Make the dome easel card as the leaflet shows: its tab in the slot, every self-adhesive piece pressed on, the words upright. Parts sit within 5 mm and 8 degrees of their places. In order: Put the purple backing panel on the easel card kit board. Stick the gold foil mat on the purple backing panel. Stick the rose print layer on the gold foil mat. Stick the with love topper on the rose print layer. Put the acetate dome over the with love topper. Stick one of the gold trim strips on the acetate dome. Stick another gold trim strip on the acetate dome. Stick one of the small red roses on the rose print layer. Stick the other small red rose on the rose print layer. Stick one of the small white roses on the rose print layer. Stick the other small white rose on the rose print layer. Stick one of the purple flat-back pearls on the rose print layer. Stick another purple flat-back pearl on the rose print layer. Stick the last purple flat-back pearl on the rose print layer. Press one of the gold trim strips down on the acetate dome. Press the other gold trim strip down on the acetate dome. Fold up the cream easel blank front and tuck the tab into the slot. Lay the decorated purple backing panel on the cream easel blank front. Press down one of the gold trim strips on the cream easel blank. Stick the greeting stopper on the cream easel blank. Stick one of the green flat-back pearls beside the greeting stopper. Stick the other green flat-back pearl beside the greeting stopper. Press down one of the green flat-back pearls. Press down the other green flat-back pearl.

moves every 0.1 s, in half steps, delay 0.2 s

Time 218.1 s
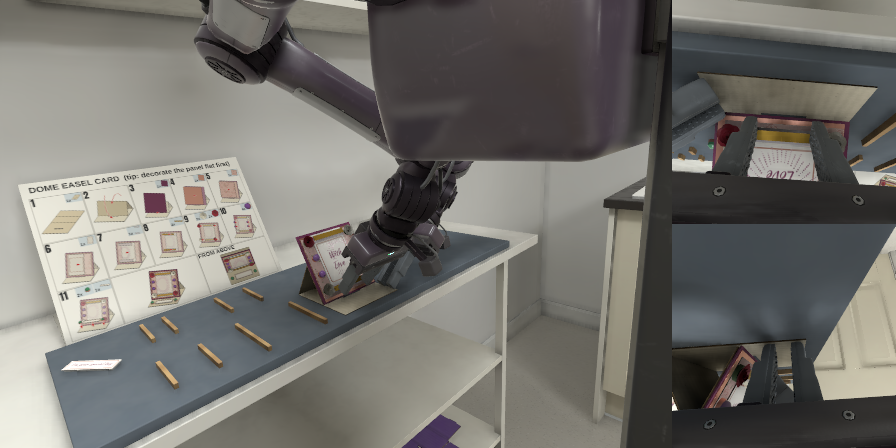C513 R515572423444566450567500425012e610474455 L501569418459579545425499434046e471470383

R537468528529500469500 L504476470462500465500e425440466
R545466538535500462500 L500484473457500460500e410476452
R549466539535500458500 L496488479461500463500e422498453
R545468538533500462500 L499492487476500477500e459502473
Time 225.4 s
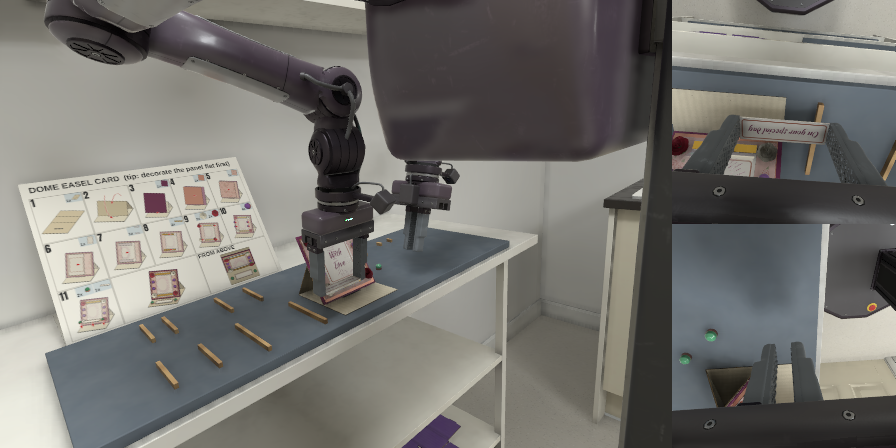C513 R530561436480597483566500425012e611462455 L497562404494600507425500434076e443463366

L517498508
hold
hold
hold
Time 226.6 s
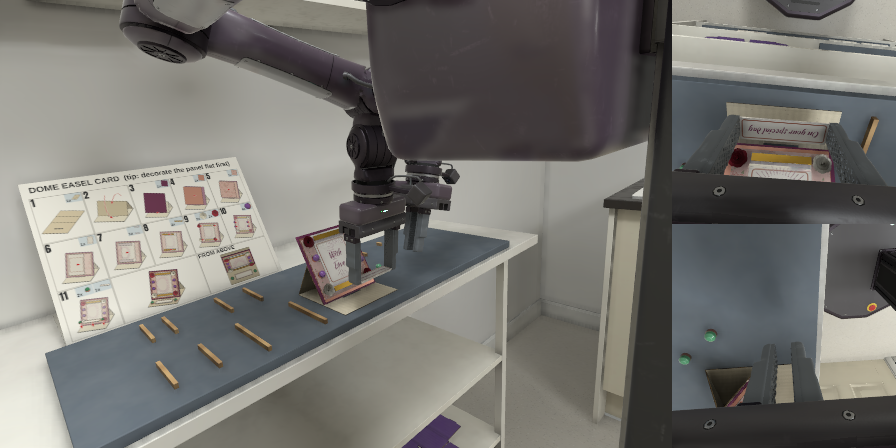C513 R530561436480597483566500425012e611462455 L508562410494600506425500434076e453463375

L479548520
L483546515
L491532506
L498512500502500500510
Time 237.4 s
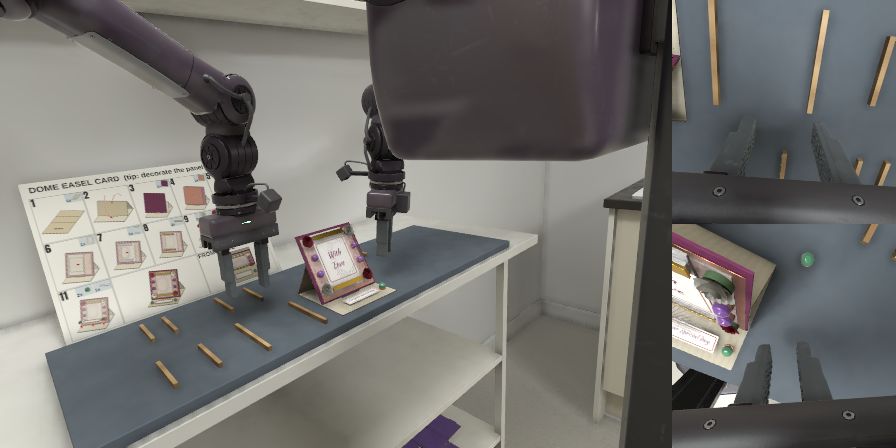C513 R515562441491600502527500596021e582457461 L457561401500600500425500434049e427456343

R455498538502420500500
R460498536502426500500
R467498530500436500500
R480498516500462500500
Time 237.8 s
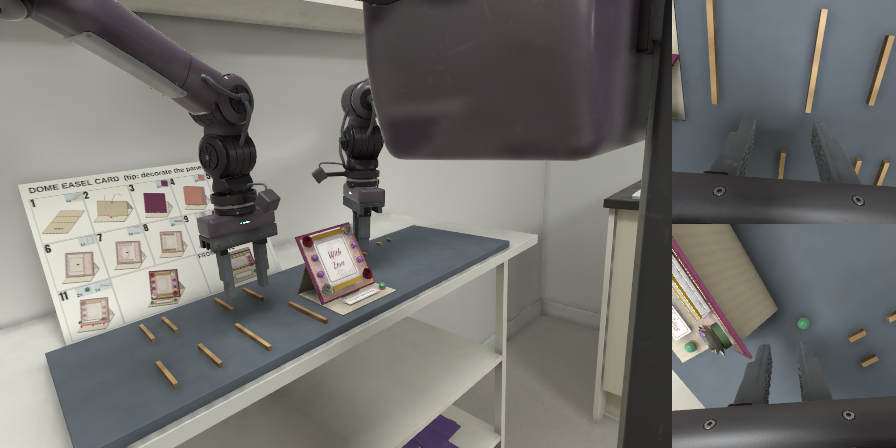C513 R504562450492600497466500594021e574454461 L457561401500600500425500434049e427456343

hold
hold
hold
R502518498
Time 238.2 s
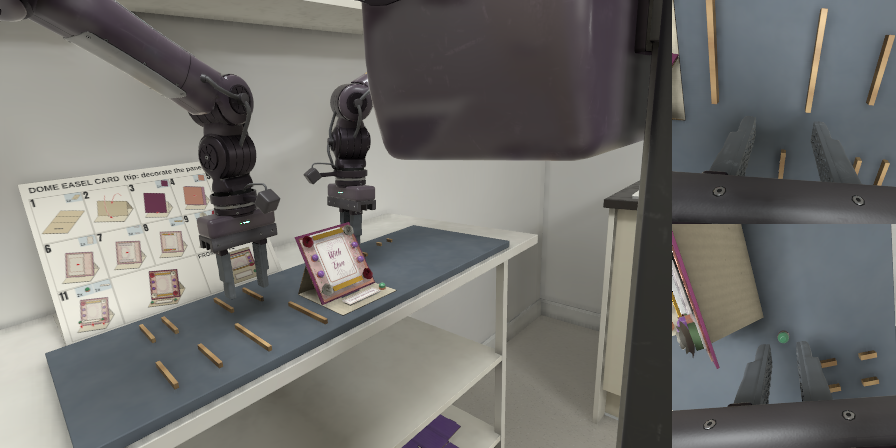C513 R500562453493600495445500584021e569452460 L457561401500600500425500434049e427456343

R502538498
R502546498
R500540498
R501526496e494524501
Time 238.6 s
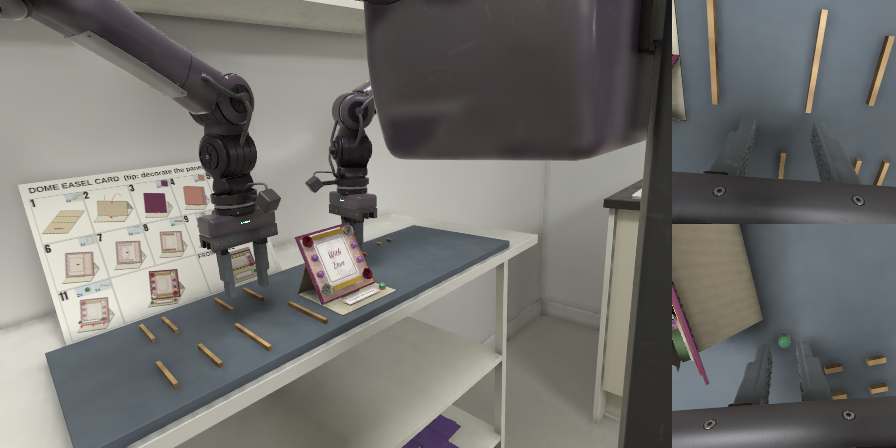C513 R501568453493600495445500584021e568455460 L457561401500600500425500434049e427456343

R503512497500498502488e500522500
Re502512500
hold
hold
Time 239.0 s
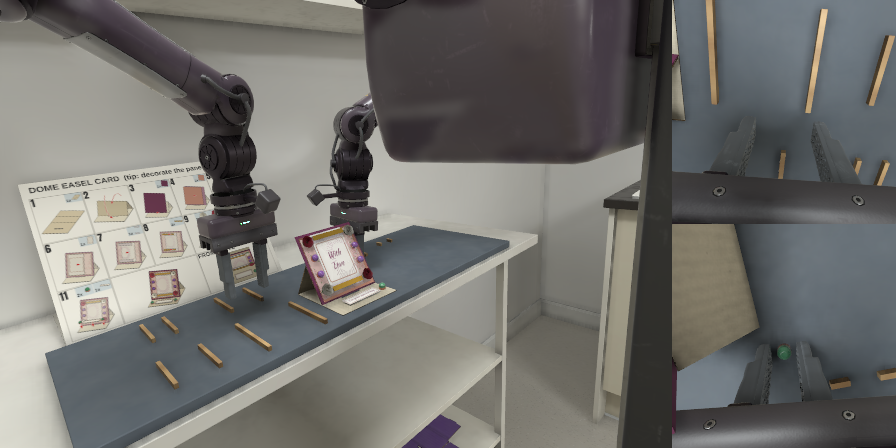C513 R501573453493600495445500583021e567460460 L457561401500600500425500434049e427456343

R500492498
R500466498
R503440497502504500500
R511446486502520500500
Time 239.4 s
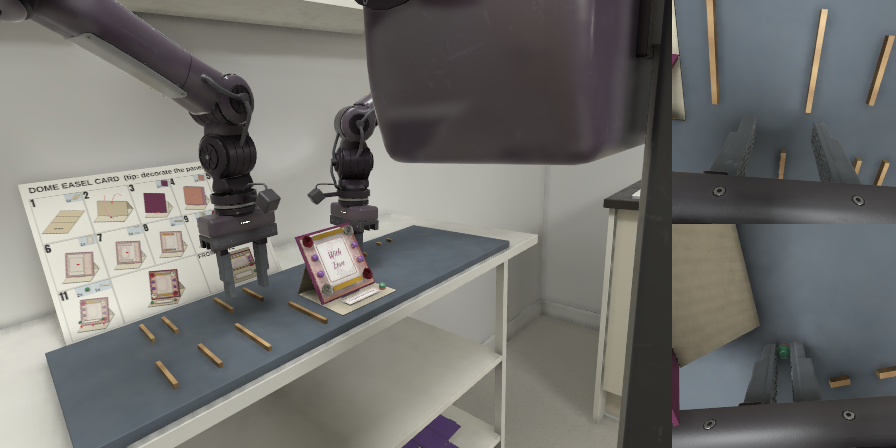C513 R501572453493600495445500583011e568460460 L457561401500600500425500434049e427456343

R523470476500538500500
R534488466498558500500
R541496460498574498500
R544500456500580500500
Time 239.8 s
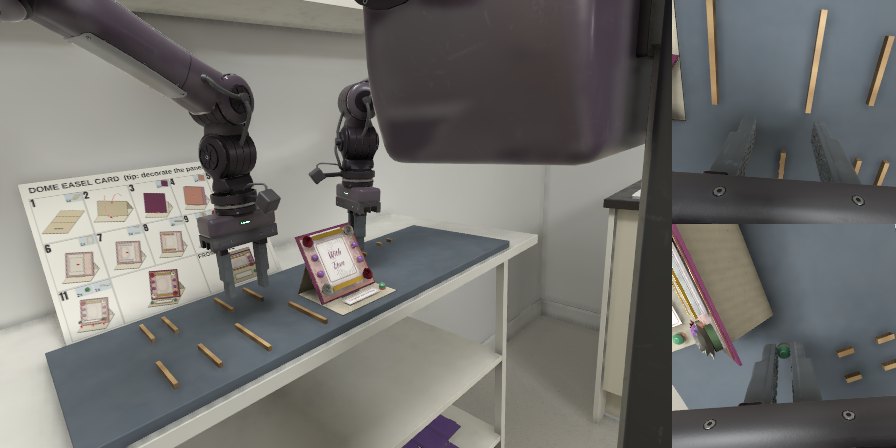C513 R504562450491600497464499593011e573456461 L457561401500600500425500434049e427456343

R544500454500582500500e526512501
R545500452500580500500
R541498451500580500500
R529500443500578500500
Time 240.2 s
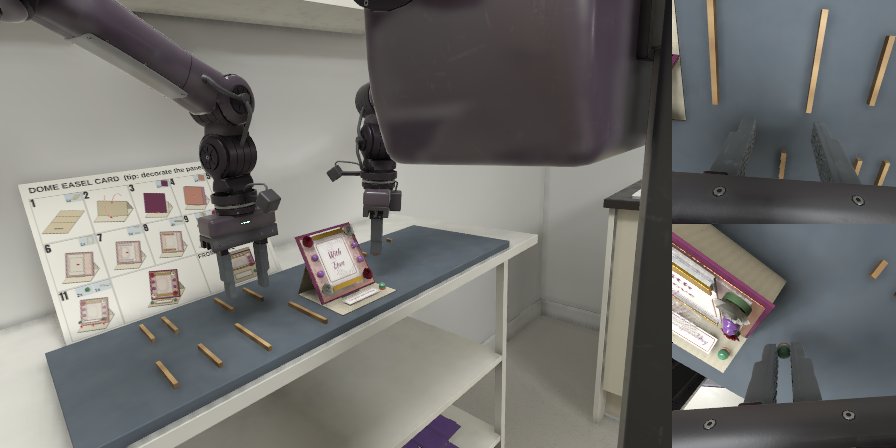C513 R514562440491600502524500597011e581459461 L457561401500600500425500434049e427456343

R506500434500572500500
R466500427498546498500
R430498424500520498500e379510484
R414498423e374508475
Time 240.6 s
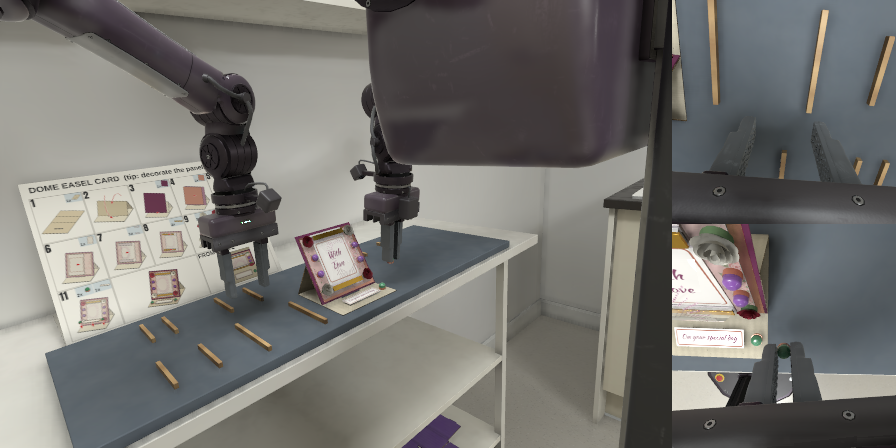C513 R517562427493600506571500570011e579463461 L457561401500600500425500434049e427456342

R414500424500502500500e383508463
R432500436e408506462
R451496453500502502500e431484467
R475498474e461482482
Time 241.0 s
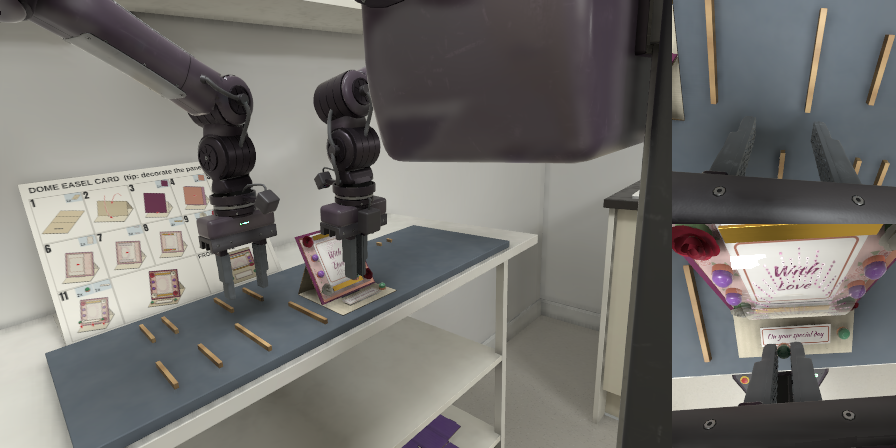C513 R499563411495600507575499566011e553465456 L457561401500600500425500434049e427456343

hold
hold
R503498503
hold
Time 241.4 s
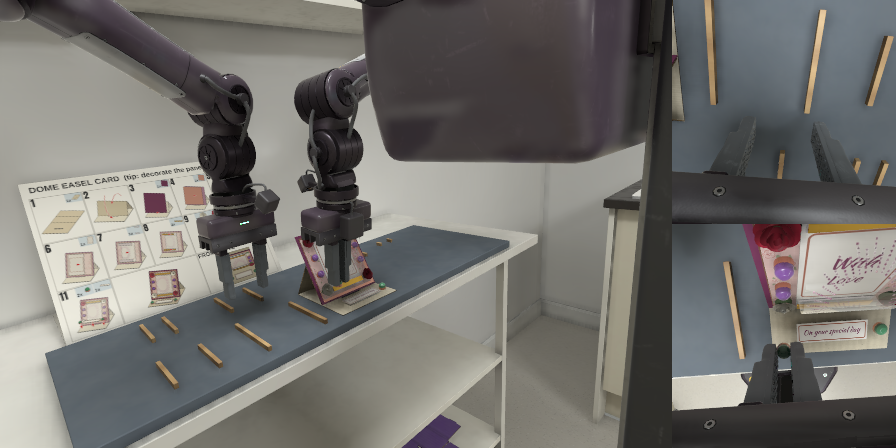C513 R494562406494600507575500566011e543463451 L457561400500600500425500434049e427456343

hold
R500518498500502500500
R498540500500504500500
R498546500
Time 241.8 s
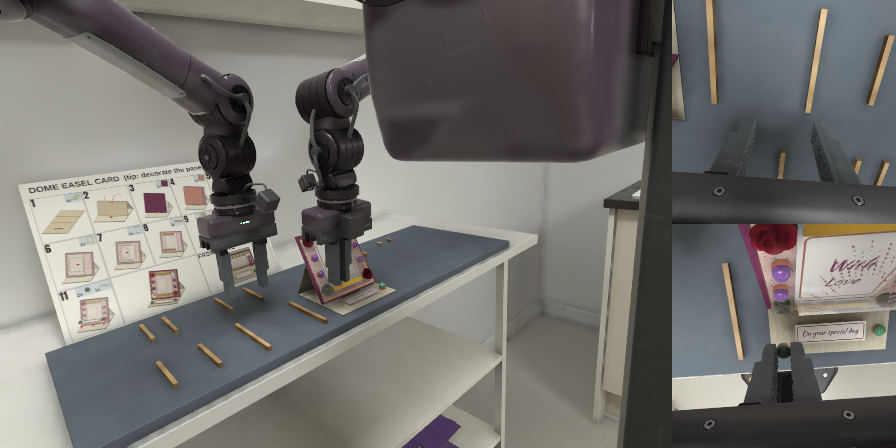C513 R494563406494600507575500566011e543463451 L457561401500600500425500434049e427456343

R500540500500502500500
R502528498
R500516498
R502508498
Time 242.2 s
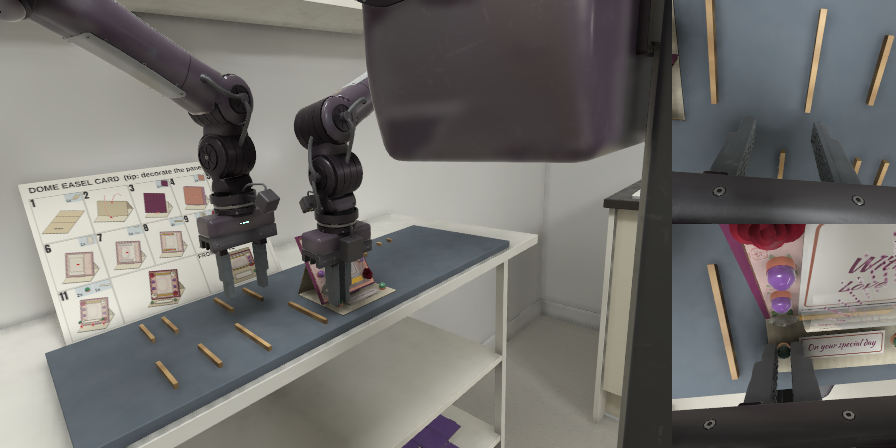C513 R493572407495600507577500564011e541468450 L457561401500600500425500434049e427456343

R502506498500500500506
R502502498
R502500498
R502498498
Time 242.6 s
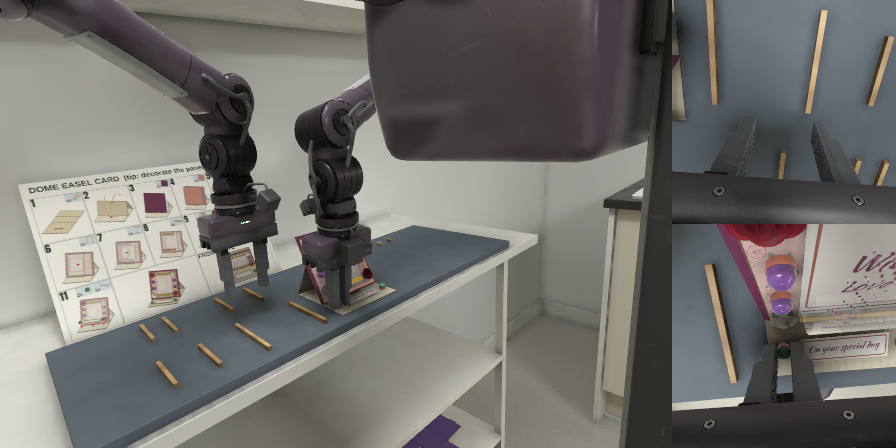C513 R493573407495600507577500564011e541469449 L457561401500600500425500434049e427456343

hold
hold
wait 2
R502490498
R502482498
